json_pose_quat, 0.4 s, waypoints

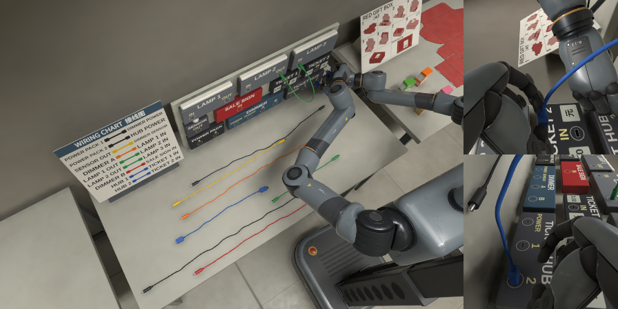R 741 -170 83, 81 13 -57, 0 97 22, 15, tips 17 25 107, 26 67 109, 6 44 75, -13 41 67. L 697 -119 218, 81 1 -59, -17 96 -21, 5, tips 17 -30 107, 25 -58 109, 6 -45 64, -14 -43 56. Base. Camera 95 638 1279, 38 -19 -90, -45 -89 0
{"right": {"position": [0.741, -0.170, 0.083], "rotation": [0.451, 0.052, 0.885, 0.100], "gripper": 0.015, "thumb": [0.017, 0.025, 0.107], "index": [0.026, 0.067, 0.109], "middle": [0.006, 0.044, 0.075], "ring": [-0.013, 0.041, 0.067]}, "left": {"position": [0.697, -0.119, 0.218], "rotation": [0.449, -0.125, 0.883, -0.057], "gripper": 0.005, "thumb": [0.017, -0.030, 0.107], "index": [0.025, -0.058, 0.109], "middle": [0.006, -0.045, 0.064], "ring": [-0.014, -0.043, 0.056]}, "base": [0.000, 0.000, 0.000]}

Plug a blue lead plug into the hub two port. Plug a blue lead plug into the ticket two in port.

{"right": {"position": [0.691, -0.176, 0.085], "rotation": [0.452, 0.052, 0.885, 0.101], "thumb": [0.017, 0.024, 0.107], "index": [0.025, 0.068, 0.109], "ring": [-0.013, 0.040, 0.066]}, "left": {"position": [0.717, -0.127, 0.188], "rotation": [0.449, -0.121, 0.884, -0.058], "gripper": 0.000, "thumb": [0.019, -0.041, 0.102], "index": [0.024, -0.048, 0.102]}}
